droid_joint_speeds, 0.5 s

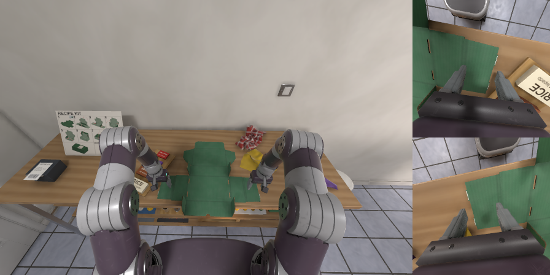R joints 14 31 37 88 9 24 -21, 429 -266 895, 0 6 -100, 2 100 6, 66. L joints 10 36 30 93 11 22 -21, 438 240 892, 0 -7 -100, 2 100 -7, 66. Torso joints 771. Base. Camera 25 1 1652, 72 0 -69, 0 -100 0

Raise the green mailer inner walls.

[0.00, 0.00, 0.01, 0.01, 0.01, -0.02, -0.01, 0.30, 0.00, 0.00, 0.00, 0.00, 0.00, 0.00, 0.00, 0.30, 0.000, 0.000, 0.000, 0.000]
